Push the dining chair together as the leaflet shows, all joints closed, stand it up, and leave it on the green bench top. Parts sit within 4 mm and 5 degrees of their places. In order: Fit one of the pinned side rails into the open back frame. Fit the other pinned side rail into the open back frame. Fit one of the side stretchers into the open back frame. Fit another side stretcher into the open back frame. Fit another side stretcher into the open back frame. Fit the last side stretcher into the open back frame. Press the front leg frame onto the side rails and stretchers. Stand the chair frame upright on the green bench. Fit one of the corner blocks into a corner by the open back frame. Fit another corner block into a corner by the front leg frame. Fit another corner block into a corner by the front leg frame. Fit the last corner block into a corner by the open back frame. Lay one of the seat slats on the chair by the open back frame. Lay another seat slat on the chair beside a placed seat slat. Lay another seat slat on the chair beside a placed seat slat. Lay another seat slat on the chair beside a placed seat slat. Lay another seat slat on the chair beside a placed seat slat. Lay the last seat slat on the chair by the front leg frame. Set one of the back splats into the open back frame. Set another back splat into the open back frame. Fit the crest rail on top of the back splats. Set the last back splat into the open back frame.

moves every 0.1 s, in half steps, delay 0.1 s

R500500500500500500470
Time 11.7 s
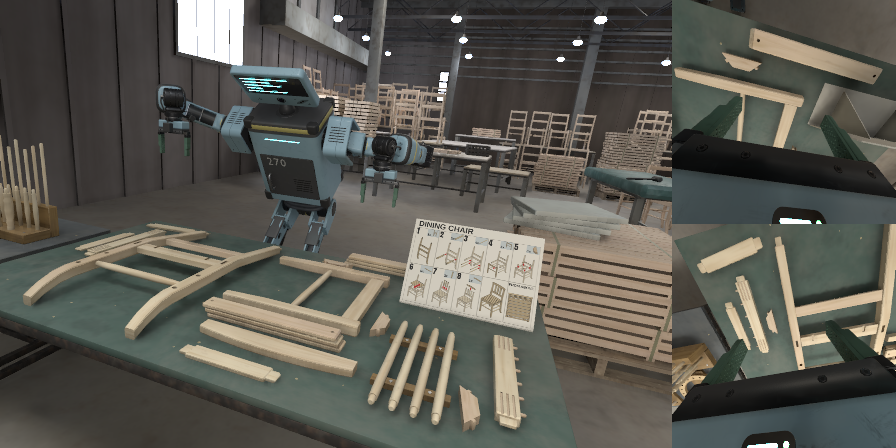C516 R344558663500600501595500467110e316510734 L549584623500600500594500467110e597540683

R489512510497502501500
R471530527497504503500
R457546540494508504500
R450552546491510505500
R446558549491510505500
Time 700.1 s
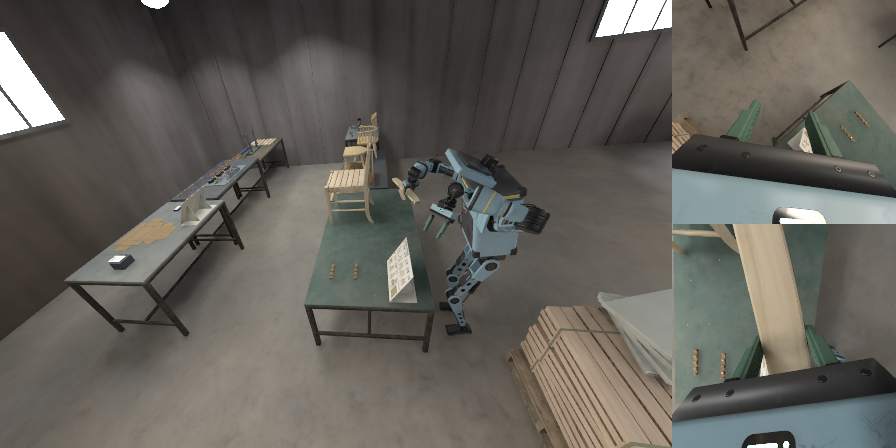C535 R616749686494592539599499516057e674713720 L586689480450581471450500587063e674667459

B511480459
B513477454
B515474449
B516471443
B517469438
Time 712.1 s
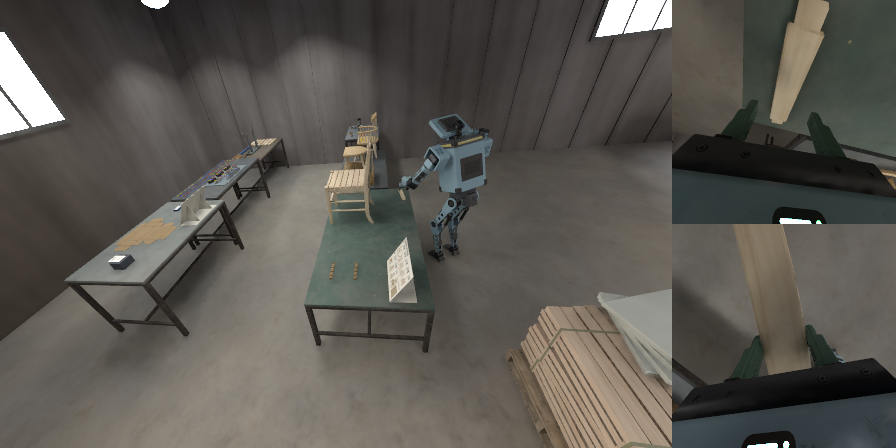C535 R797765929530592524567497426057e856726904 L659867911501589546400501502070e658801811

R500494500504500501500 L495492511504500501500e498530496
Le503508500
hold
R500504500
hold
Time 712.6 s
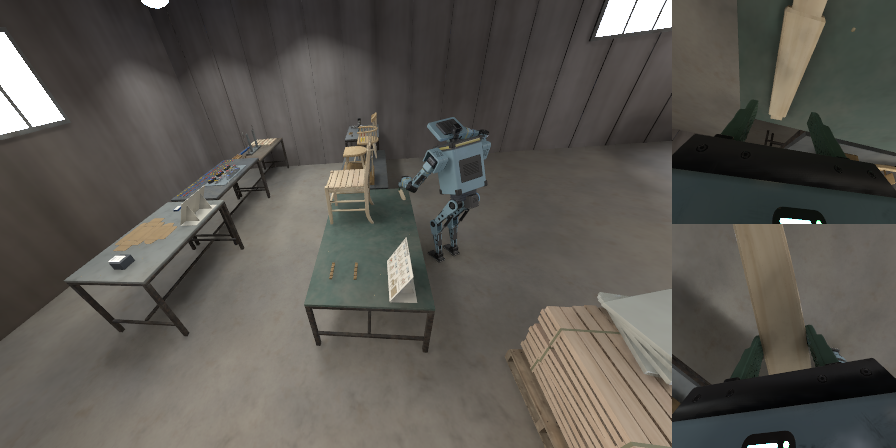C535 R797765929529592525567499426057e857727904 L658866913501588548400500502070e658805810

L500508500
L501522506
L502534511
L502542514
L502544514
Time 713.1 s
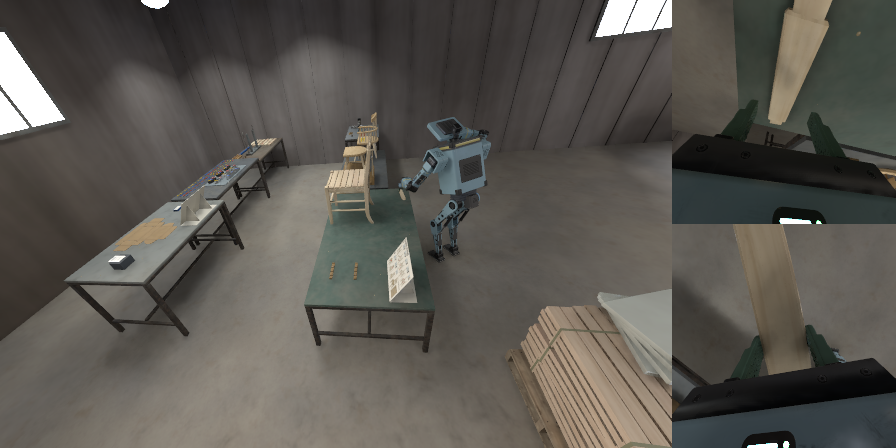C535 R797765929529592525567499426057e857728904 L658872914501588548400500502070e661805814

L502540511
L501538508
L500536507
L500532507
L501526506
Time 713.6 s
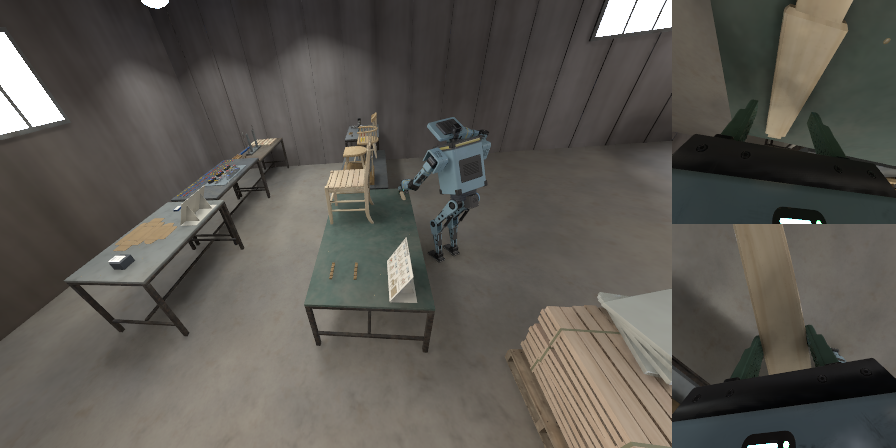C535 R797765929529592525567499426057e857728904 L658882917501588548400500502070e665804821

L500518503
L500510503
L502508501498500499460
L500508500498500499460
L502508501500500500460
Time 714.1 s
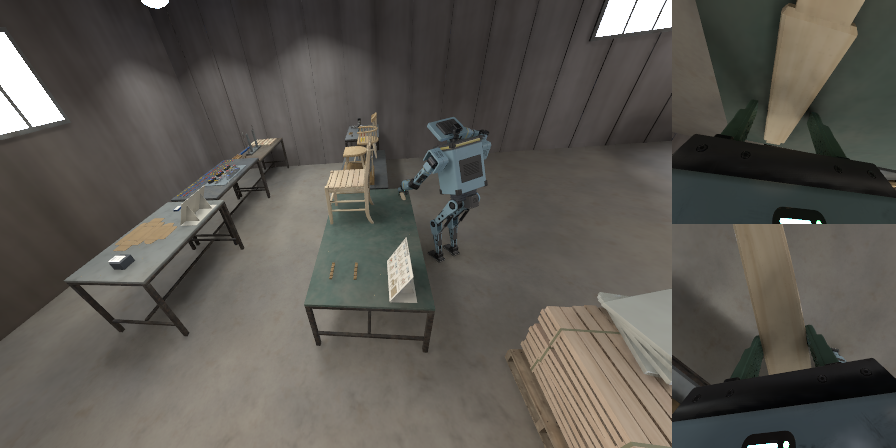C535 R797765928529592525567499426057e857728904 L658884918501588548400500501060e666804822

L504508501500500500460
L506508499500500500490
L503508500500500500490
L503508500500500500490
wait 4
L503488500
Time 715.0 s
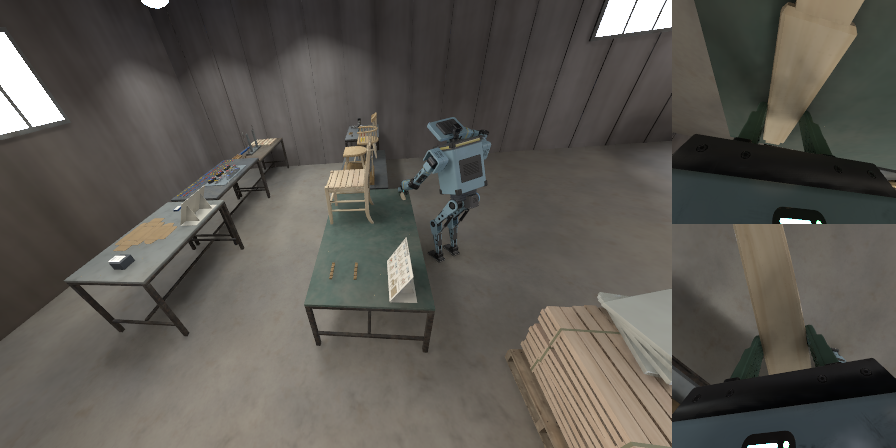C535 R797765928529592525567499426057e857728904 L658884918501588548400500501045e666804823

L503464500
L499436502
L498422499
L495422496496506505500
L491428499493514512500
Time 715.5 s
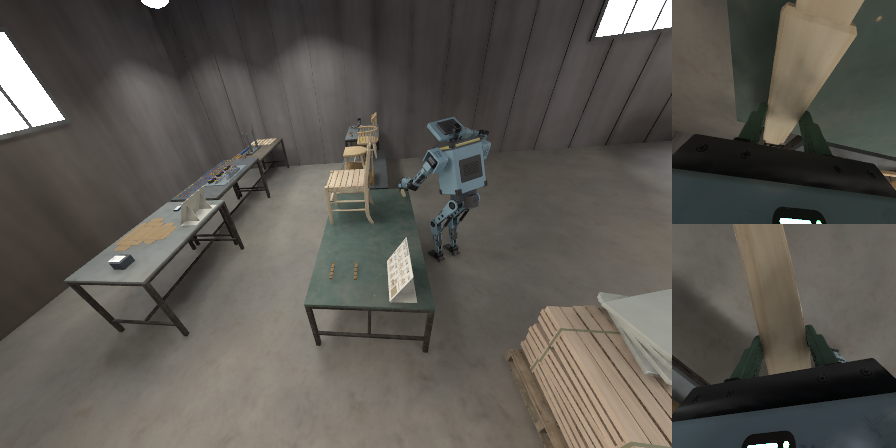C535 R797765929529592525567499426057e857728904 L658869918500588547400498503045e660804817

L487430501492520521500
L486432499490524525500
L482432501490526525500
L480428503488526526500
L480426503490524527500
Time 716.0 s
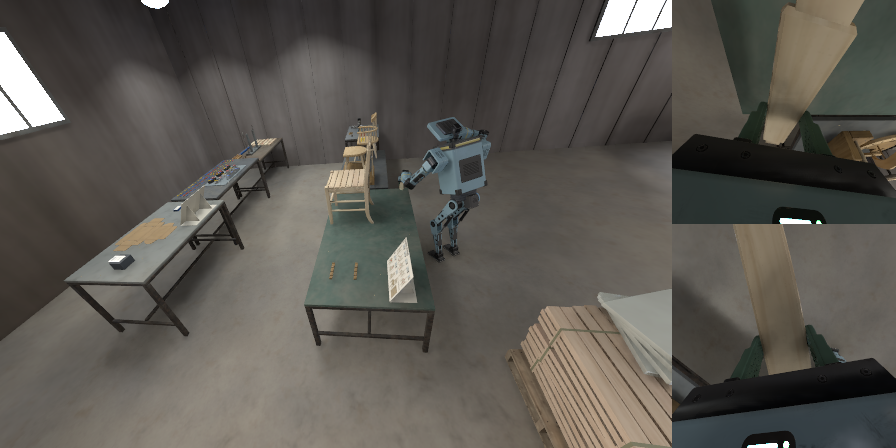C535 R797765929529592525567499426057e857728904 L654850918490591540406478525045e653798819

L481424506490524527500
L478420506490526527500
L477418508490526527500
L476416510490524527500
L477416511490524527500e473454530
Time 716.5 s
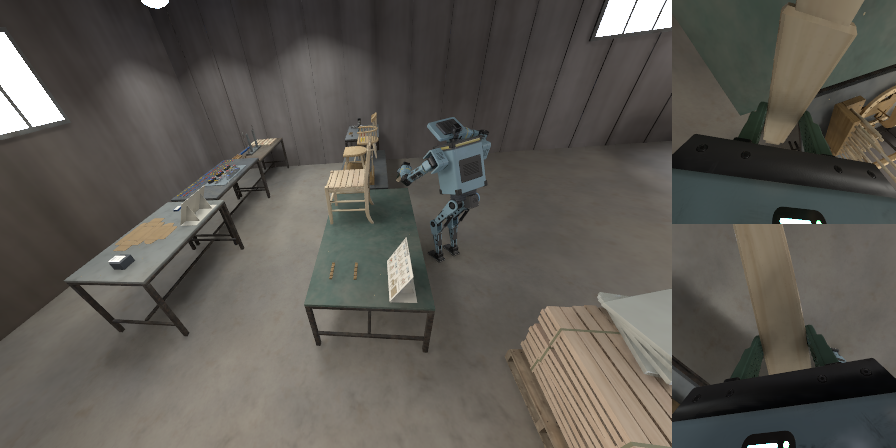C535 R797765929529592525567499426057e857728904 L648828920475590536423459548045e646789826

L476414512490524527500
L475412511490524527500
L475410514490524527500
L475408514490524527500
L475408514490524527500
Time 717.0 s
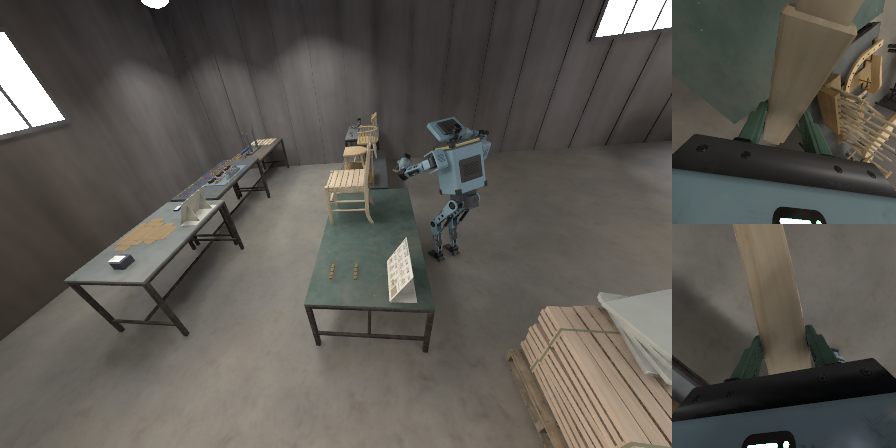C535 R797765929529592525567499426057e857728904 L642804923460585535448448568045e640776833

L471404516490524527500
L473404517489524529500
L473404517489522529500
L474406518492522529500
L474404518492524529500
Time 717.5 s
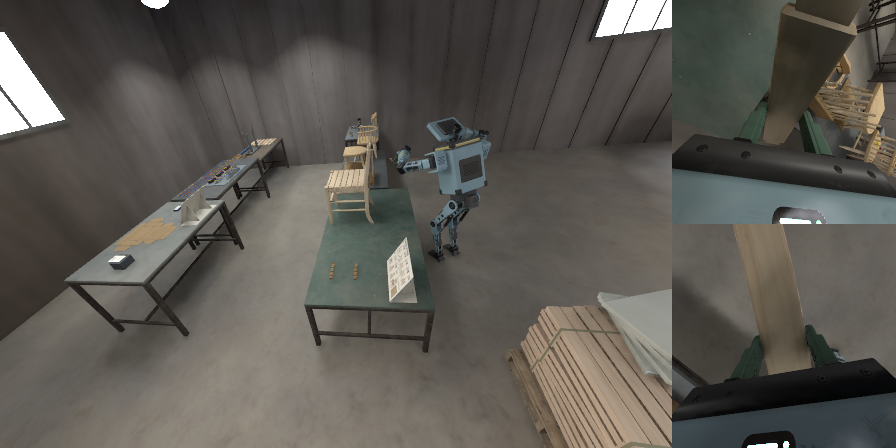C535 R797765929529592525567499426057e857728904 L634779928447576538479445581045e637761839

L473404517489524529500
L473404517489522529500
L474404518492522529500
L476406520492524529500
L474408518489522529500
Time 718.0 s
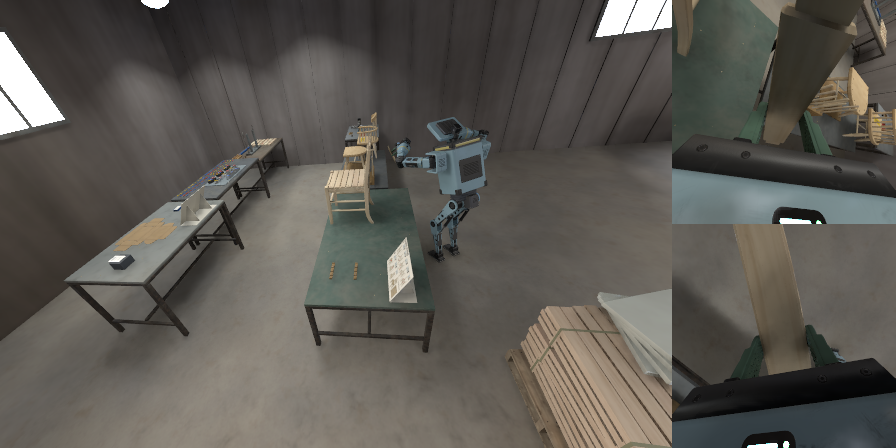C535 R797765929529592525567499426057e857728904 L627753933437564544512452587045e635746842

L474406518489522529500
L476408520489522529500
L477410518489522529500e498444499
L478412516490524530500
L477414515490522530500
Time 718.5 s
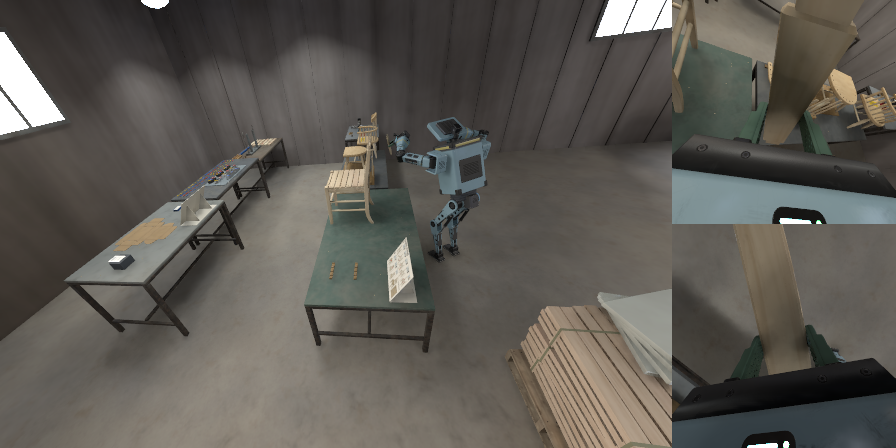C535 R797765929529592525567499426057e857728904 L621729938431551551541469586045e635731843

L479420515489522529500
L482422514488522526500
L482428514488520526500
L483434513490518525500
L485438511491516523500
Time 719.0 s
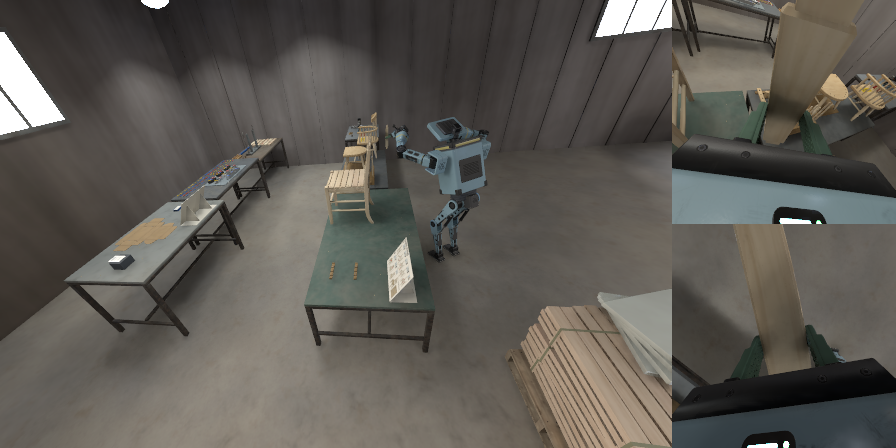C535 R797765929529592525567499426057e857728904 L616709942430539560561491578045e636721842

L487442508493514520500
L494464505496510512500
hold
hold
hold
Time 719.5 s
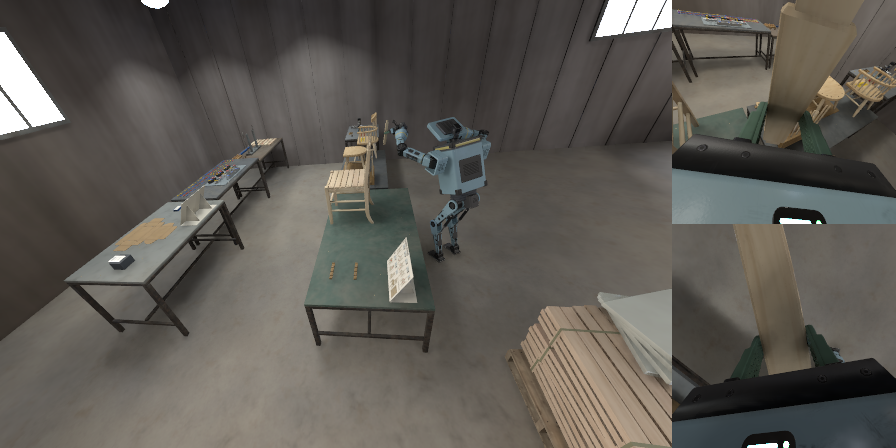C535 R797765929529592525567499426057e857728904 L614701943431535563567500574045e636718842

B499499503
B497497512
B493494526
B490490540
B487487552
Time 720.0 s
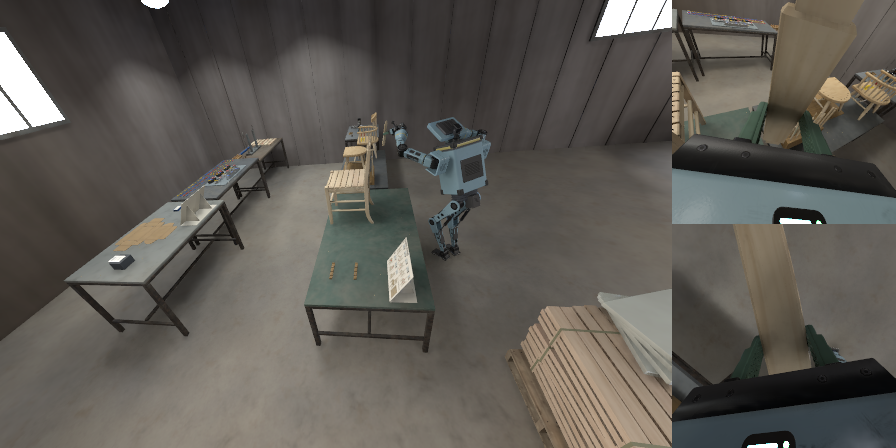C535 R791765930528592527572499431057e852728910 L607701931427535558562499578045e637718832

B485484561
B483482568
B482481573
B481481575
B482481575
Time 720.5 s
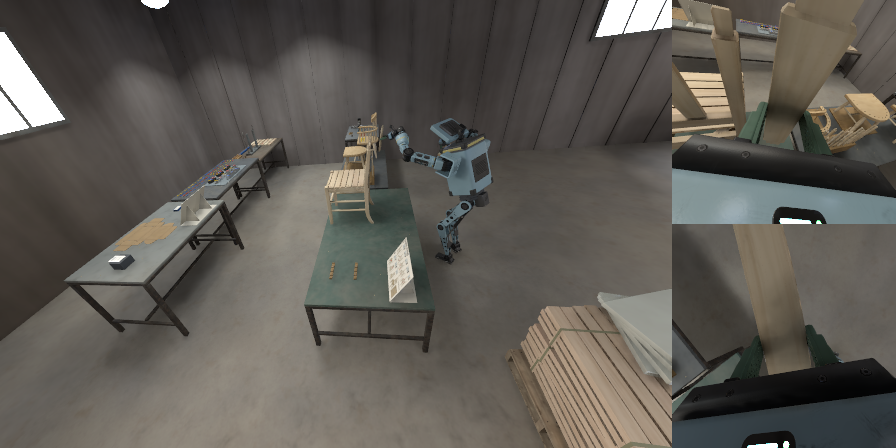C535 R769765930520592533587499451057e833728925 L591701884414535538540499592045e645718796

B483482570
B484483564
B486486555
B489489545
B492492533
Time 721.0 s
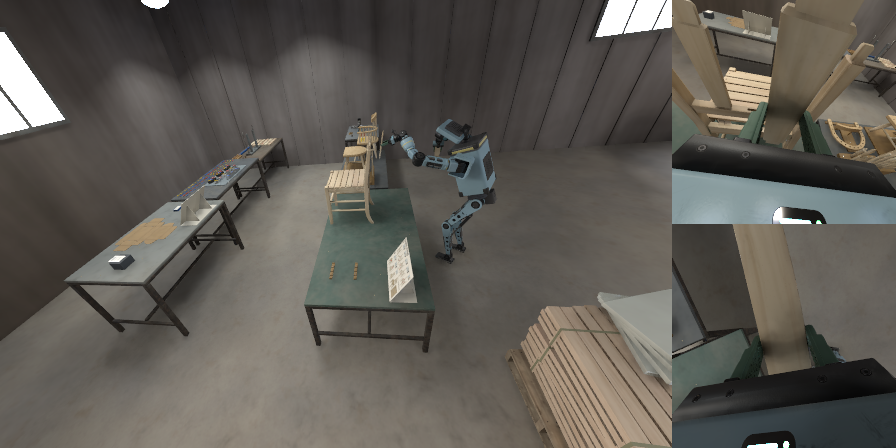C535 R751765925512592537596499472057e814728935 L588701841408535518519499598045e659718766

B495495519
B501499506
B512506500
B526513499
R490500500 B539519500
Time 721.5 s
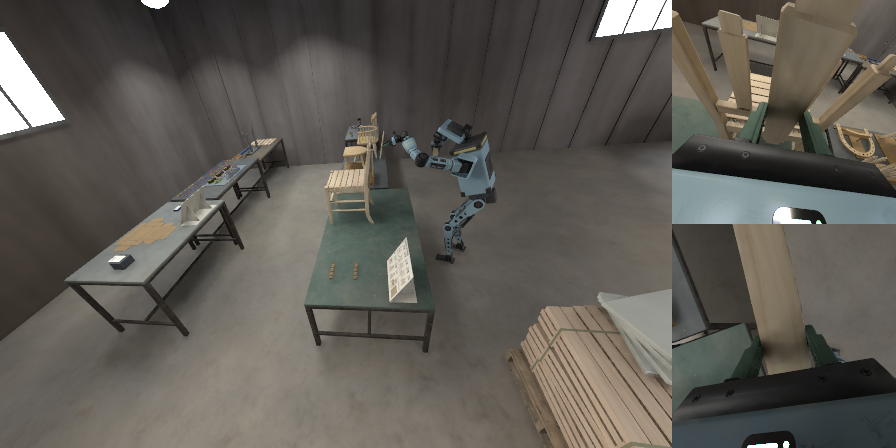C535 R744765925510592537597500475057e805728937 L584700835407534515515499599045e656718763

B546522501
B546522501
B538518500
B526512500
B511505500
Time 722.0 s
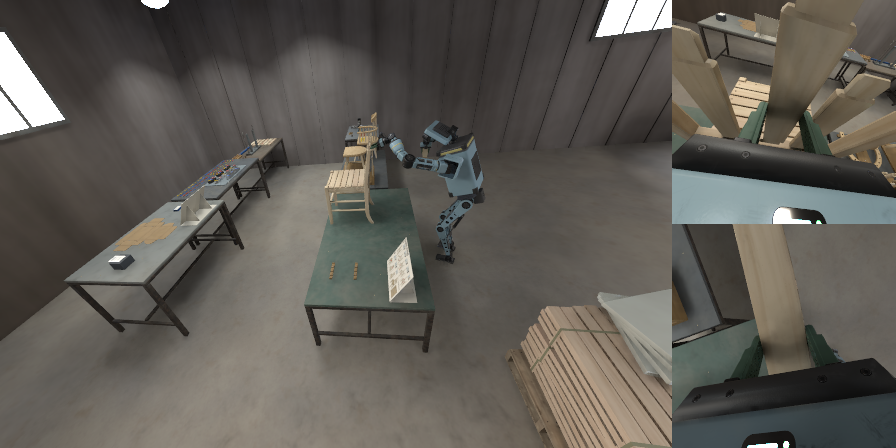C535 R718765928511592537597498475057e782728941 L557702839407535514515499599045e633718767

hold
hold
hold
hold
hold
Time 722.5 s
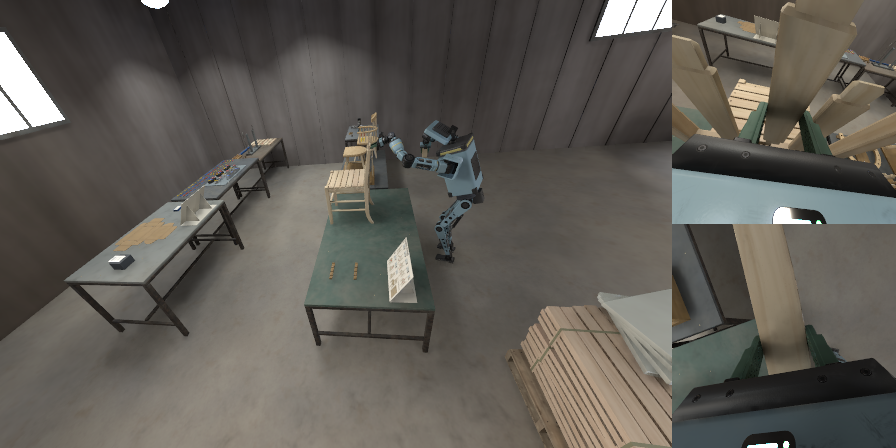C535 R719765928510592537597499475057e782728941 L558701839407535515515499599045e633718767

hold
hold
L499498484500498500500
L493502475
L491520479
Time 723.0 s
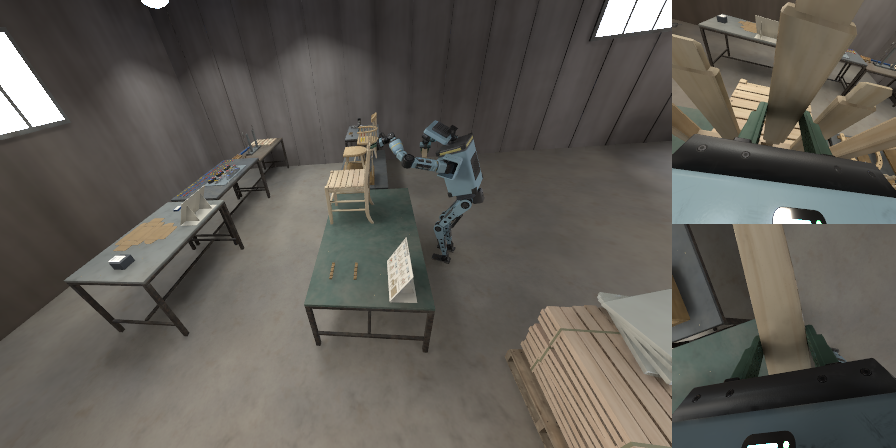C535 R719765928510592537597499475057e782728941 L558701836407535514514499599045e632718765

L493534492
L497528500
hold
hold
hold
hold
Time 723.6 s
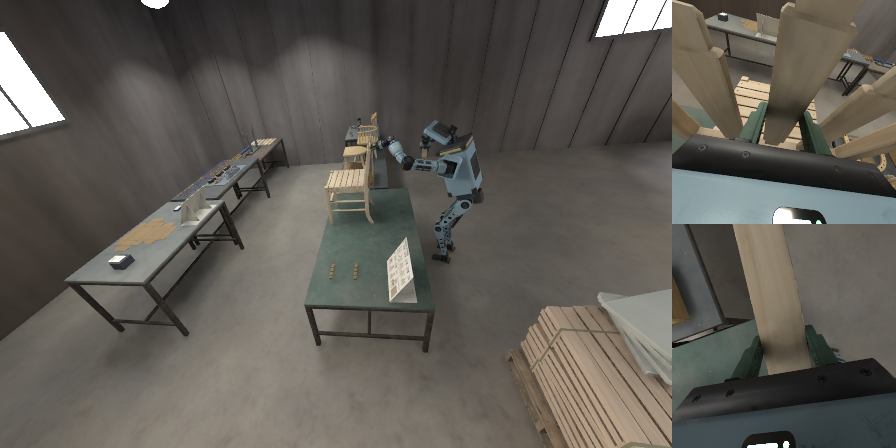C535 R719765928510592537597499475057e782728941 L557706835407535514514499599045e631721763

hold
L498500499
L497504498500498500500
L495508496
L496510499
L497510500
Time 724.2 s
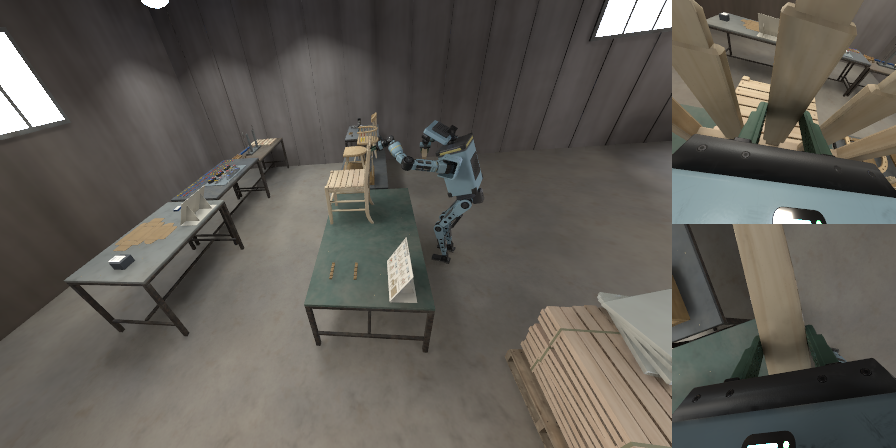C535 R719765928510592537597499475057e781728941 L556708835407535513513499599045e631722763

L500510500
L500510500
L498508499
L498508499
L500508500
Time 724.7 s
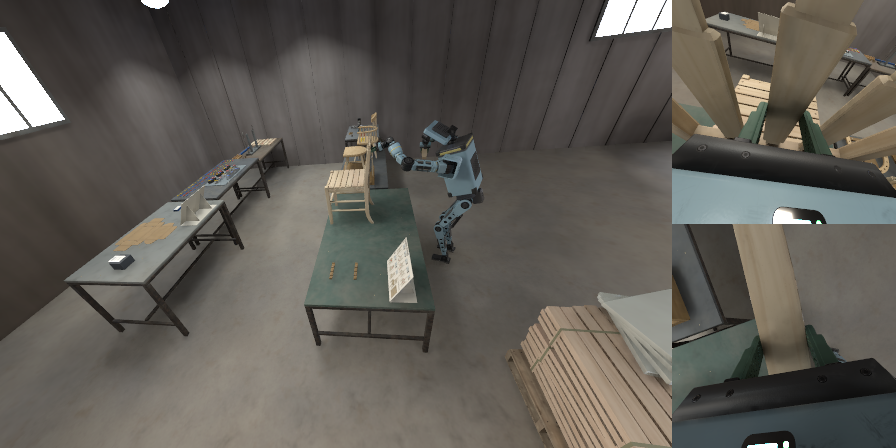C535 R719765928510592537597499475057e781728941 L555710835407535513513499599045e631723763

L500508500
L498510499
L498510499
L498512499
L498512499
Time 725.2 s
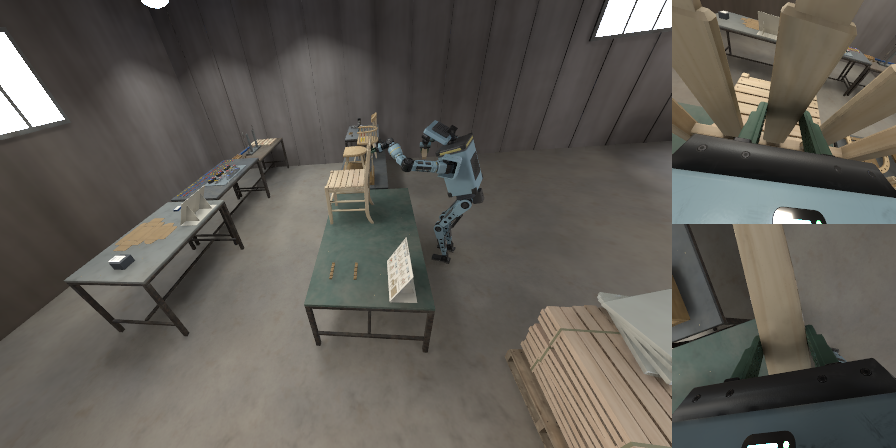C535 R719765928510592537597499475057e781728941 L555713835407535513514499599045e631725762

L498512499
L498510499
L498510499
L500508500
hold
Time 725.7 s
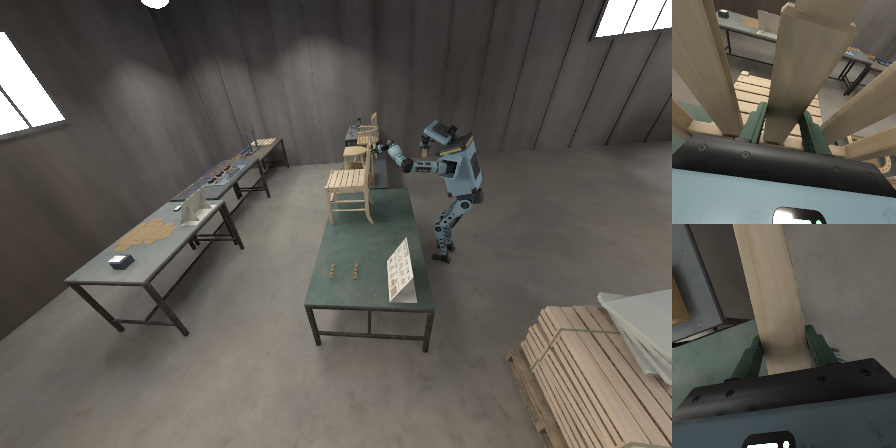C535 R719765928510592537597499475057e781728941 L555716835407535513514499599045e631726762

hold
hold
R478492499500506510500e496488499 L498504499500500500518
R458484499500514520500e491478499
R451478499502516524500e490472497
R450478498501516526500e488472496 L501498498
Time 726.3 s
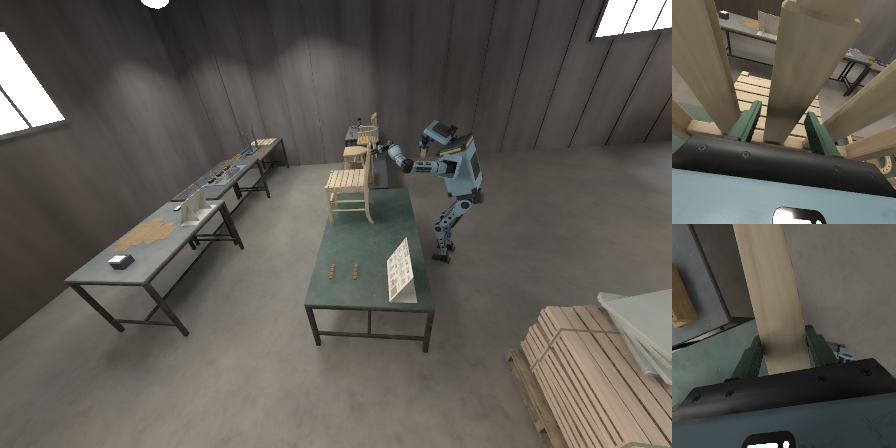C535 R713763928504593536595508469057e780724940 L555716835407534513513499599063e631726761

R450476498499518529500e488480496 L508496499
R447474498498520530500 L518494499
R447470498498520530500 L534484495
R446472496496520529500 L547484493
R448468497495520531500 L556478491
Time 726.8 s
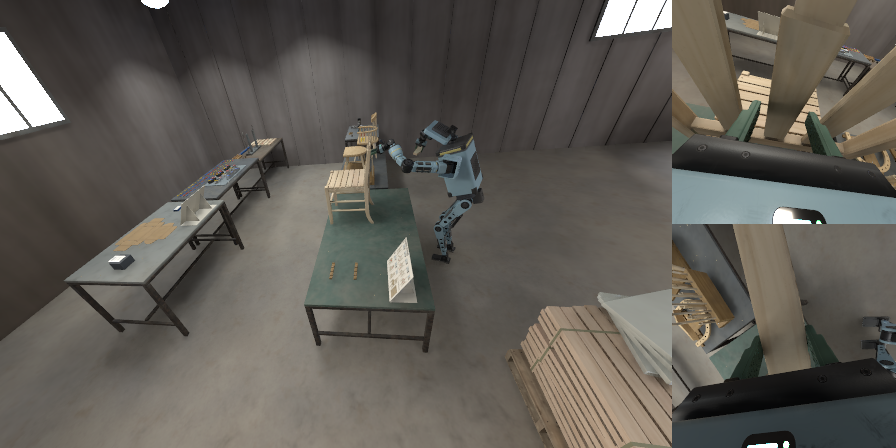C535 R699757928486592535582531452057e775721940 L560714834407534513513499599063e630726759

R449466495493520530500 L553480492
R449464495493520530500 L534486495
R448462497492520531500
R449462495490520530500
R452462495489520529500
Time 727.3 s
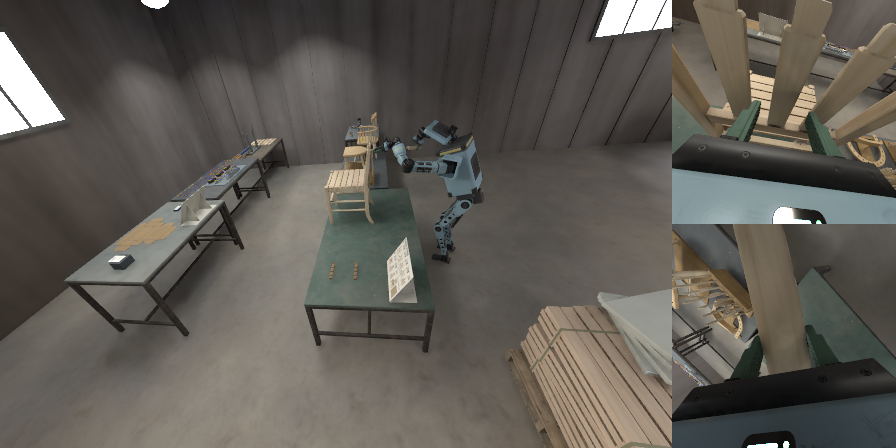C535 R685748927466588533560547435057e771720939 L569711833407534513513499599063e630725757

R452460495487520528500
R452458495486518529500
R455458494486518529500
R459458495486518529500
R458456494483518530500
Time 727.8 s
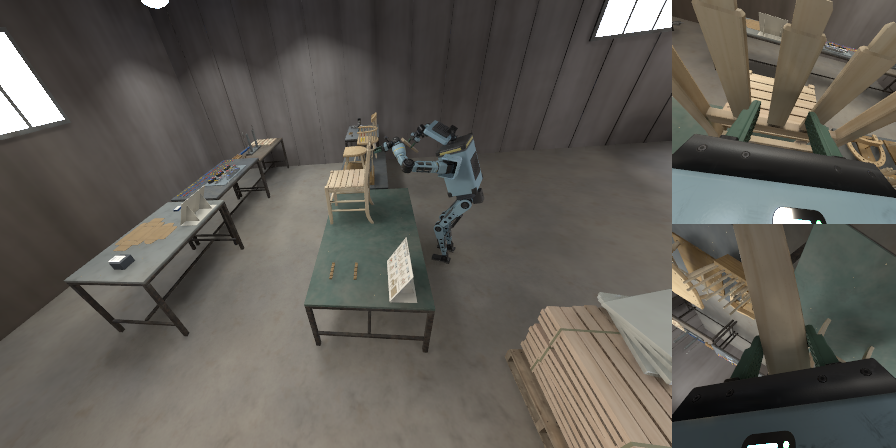C535 R672738926449581529533550420057e766720938 L569711833407534513513499599063e631725757

R459456495483518527500
R461456496483516527500
R461454496482516529500
R464452496480516527500
R466452495478516526500
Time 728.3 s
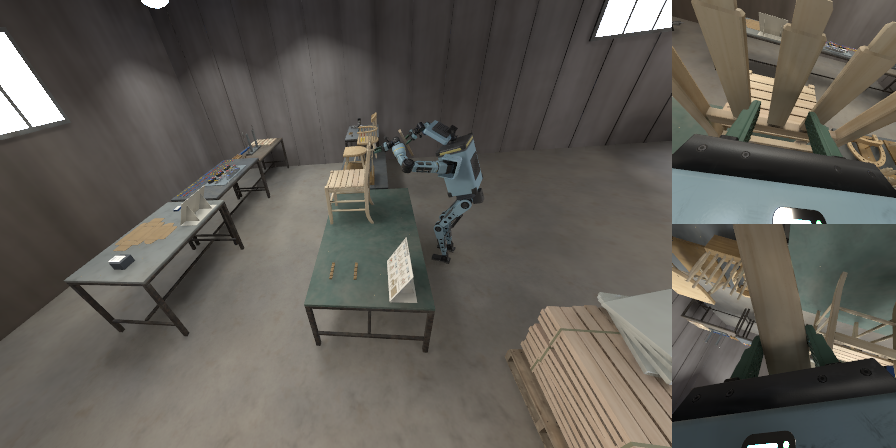C535 R661726925434570526507540408057e762720937 L569711833407534513513499599063e631725757

R466452495478514526500
R468454499478514526500
R471454499477514525500
R471452499477514525500e486496495
R471452499475512524500e491494496
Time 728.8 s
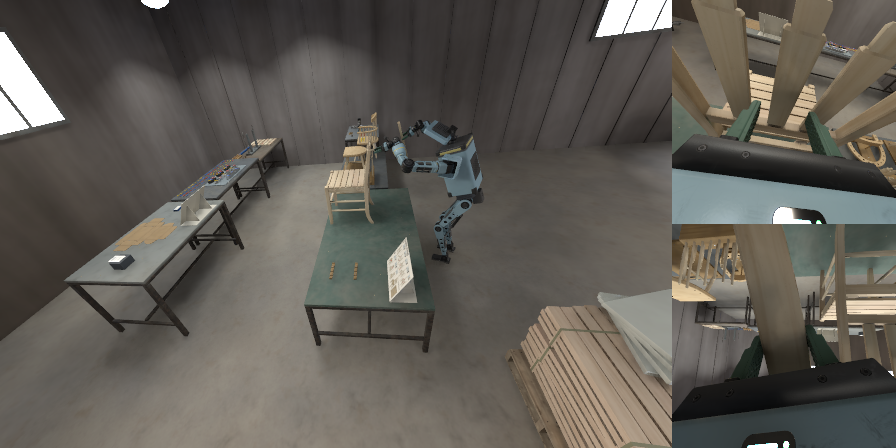C535 R652714924421558522486518403057e758720936 L569711833407534513513499599063e630725757

R474452498475512524500
R476452500474512526500
R477454501474510526500
R478456504472510524500
R478456504472510522500
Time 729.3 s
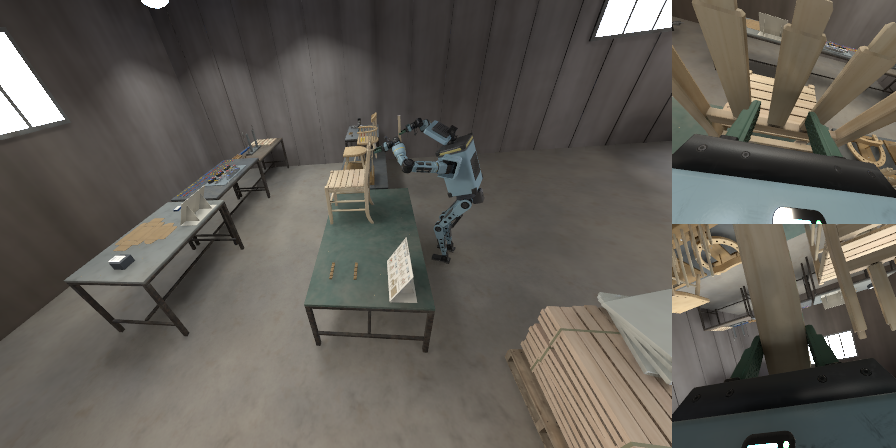C535 R645702925412543518474489404057e754720934 L569711833407534513513499599063e630725757

R480456503472508522500
R482456504472508522500
R484456505471508523500
R484458508471508523500e491502496
R486460509469506522500e491500496
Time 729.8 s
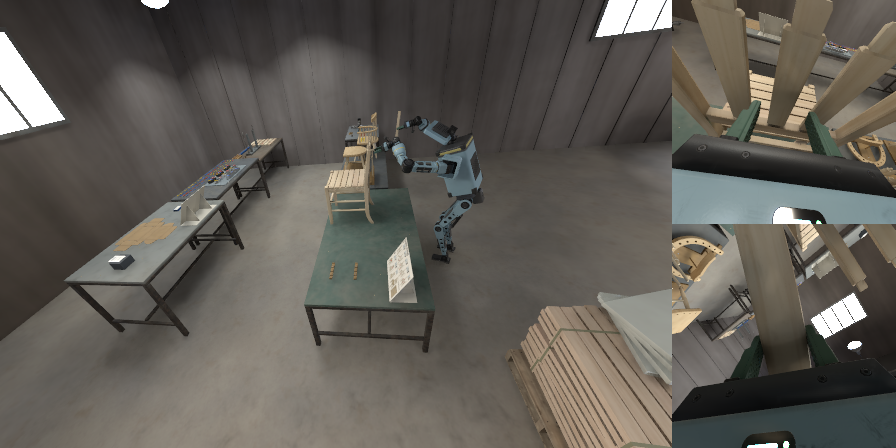C535 R640691926406529516472458414057e750721933 L569711833407534513513499599063e630725757

R485458507469506522500
R486462509470506520500
R487462511470506520500
R489464512467504521500
R489464512467504521500
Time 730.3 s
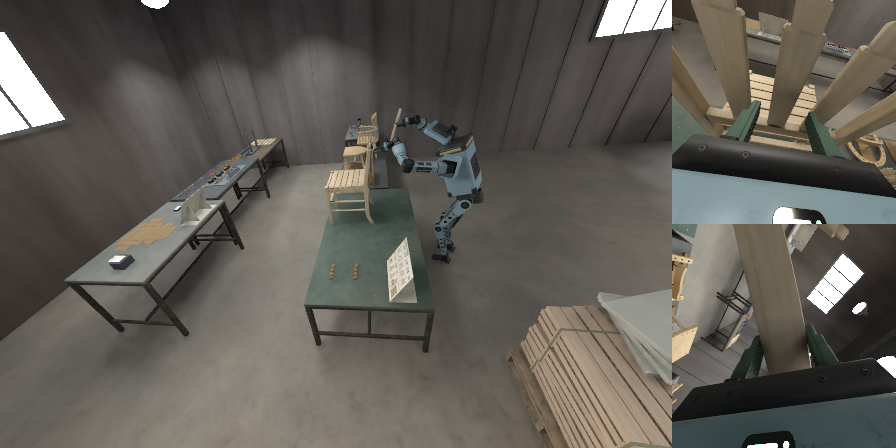C535 R635680929402515515479430432057e746723931 L568711833407534513513499599063e631725757

R491466513469504519500
R491468513469502519500
R491470516467502521500e491506496
R491472516467502521500
R492472514469500519500
